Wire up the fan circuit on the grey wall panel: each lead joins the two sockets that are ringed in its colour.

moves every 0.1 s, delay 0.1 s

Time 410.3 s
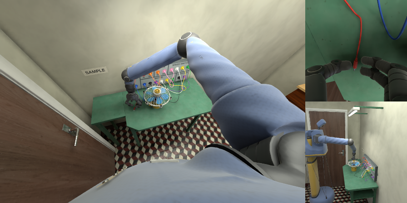C553 R457705389500600495600500492022t500477658i515521660m485521660e549560386 E488553

R500497500501506500500
R500499499
hold
hold
hold
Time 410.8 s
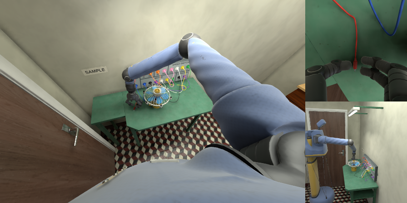C553 R458704389499600496599500484022t500477658i515521660m485521660e551561386 E488553

hold
R499506498
R498512498
R498514498
R499512499
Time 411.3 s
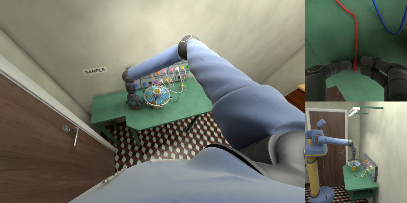C553 R457708389499600496599500485022t500477658i515521660m485521660e550563385 E488553

R499509498
R499505498
hold
R500500499
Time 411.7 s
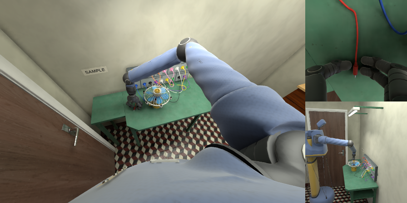C553 R457712389499600496599500485022t500477658i515521659m485521660e549566385 E488553

Ri500500501
hold
Rt500505500i500497501m500496500
Rt500505501i500496501
Ri500496501m500495501
Rt500503500i500496500m500495500
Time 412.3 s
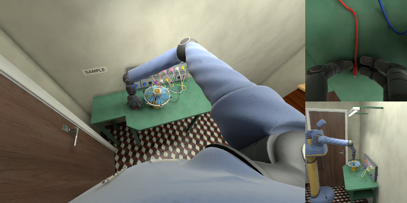C553 R457712389499600496599500484014t500481659i515518660m485518660e549566385 E488553

Rt500503500i500496501m500495500
Rt500503500i500496501m500495500
Rt500499500i500496501m500499500
Ri500495501m500501500
